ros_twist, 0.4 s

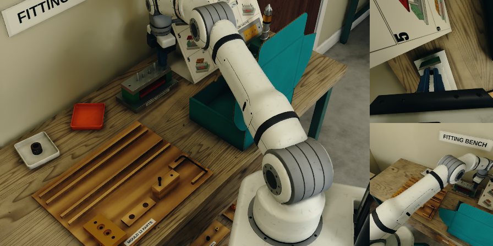R 509 -586 943, 0 -1 -100, -70 72 0, 9. Base. Camera 137 646 1913, 17 -69 -70, -97 -23 0

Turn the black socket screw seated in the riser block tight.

twist: {linear: {x: 0.000, y: 0.000, z: 0.000}, angular: {x: 0.00, y: -0.02, z: -2.01}}
gripper: {position: 0.000}
cmd_vel: {linear: {x: 0.000, y: 0.000}, angular: {z: 0.000}}
